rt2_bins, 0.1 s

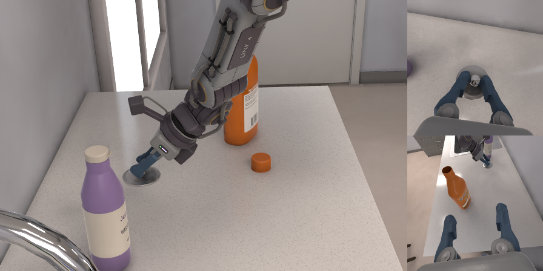R 349 -219 1186, 1 79 -61, 99 7 10, 72. L 452 193 990, 68 -14 -72, -19 -98 0, 19. Base. Camera 296 1088 1511, 5 -89 -46, -100 -3 -4

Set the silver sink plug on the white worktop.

0 128 128 128 128 128 128 0 128 128 128 128 128 128 222 126 127 128
